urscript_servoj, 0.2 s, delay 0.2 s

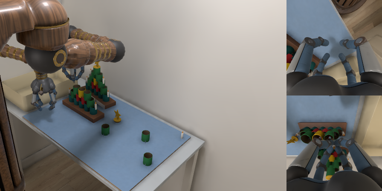R joints -9 73 -89 75 73 -87 40, 577 279 220, 0 0 -100, 71 70 0, 9, tips 0 -14 178, 14 -1 178, 0 14 178, -14 -1 178. L joints 82 66 -129 139 45 -86 75, 357 267 122, 0 0 -100, -99 -13 0, 56, tips 0 38 179, 38 0 179, 0 -38 179, -37 0 178. Torso joints 449. Base. Camera -380 -985 1021, 69 52 -50, 63 -77 7
servoj([-0.1624, 1.2776, -1.5477, 1.3171, 1.2745, -1.5152, 0.7030]) # right
rq_move(243) # right
set_thumb([0.000, -0.014, 0.178]) # right
set_index([0.014, -0.001, 0.178]) # right
set_middle([0.000, 0.014, 0.178]) # right
set_ring([-0.014, -0.001, 0.178]) # right
servoj([1.4333, 1.1552, -2.2455, 2.4341, 0.7921, -1.5024, 1.3032]) # left
rq_move(182) # left
set_thumb([0.000, 0.038, 0.179]) # left
set_index([0.038, 0.000, 0.179]) # left
set_middle([0.000, -0.038, 0.179]) # left
set_ring([-0.037, 0.000, 0.178]) # left
set_torso([0.449])
set_base([0.000, 0.000, 0.0000])

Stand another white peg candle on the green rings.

servoj([-0.1744, 1.2728, -1.5437, 1.2832, 1.2900, -1.5217, 0.6719]) # right
rq_move(255) # right
set_thumb([0.000, -0.011, 0.176]) # right
set_index([0.008, -0.001, 0.175]) # right
set_middle([0.001, 0.009, 0.175]) # right
set_ring([-0.010, -0.001, 0.176]) # right
set_index([0.037, 0.000, 0.178]) # left
set_base([0.000, 0.000, -0.0002])
